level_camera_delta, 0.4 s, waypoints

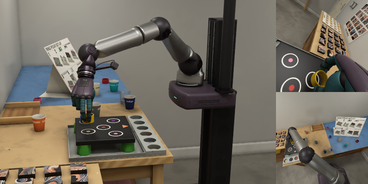R -176 445 1347, 0 100 1, -7 1 -100, 35, tips 15 20 124, 24 70 126, 7 71 125, -10 43 56, -22 42 51. Base. Camera 1399, 0 25 97, 100 -1 0

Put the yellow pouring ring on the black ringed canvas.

R498507492499500500486t501512498i499494499m500494498r500500500l501500500 B500500500
